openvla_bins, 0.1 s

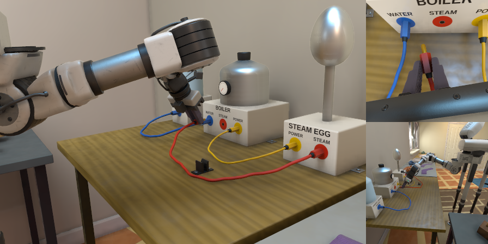R 49 -8 1128, 42 69 59, 73 13 -67, 19. Base. Camera 345, -5 -97 -24

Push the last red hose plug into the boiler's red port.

137 133 129 128 142 133 0 128 128 128
